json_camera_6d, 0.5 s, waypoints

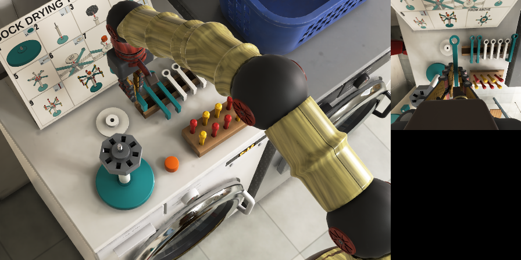R -146 -97 1434, -6 41 91, 79 -54 29, 11. Base. Camera 1496, 5 -41 -91
{"arm": {"position": [-0.146, -0.097, 1.434], "rotation": [-0.613, -0.735, 0.292, 0.788, -0.542, 0.291], "gripper": 0.011}, "base": [0.000, 0.000, 0.000]}

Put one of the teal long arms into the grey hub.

{"arm": {"position": [-0.210, -0.030, 1.360], "rotation": [-0.621, -0.725, 0.298, 0.782, -0.549, 0.296], "gripper": 0.000}, "base": [0.000, 0.000, 0.000]}
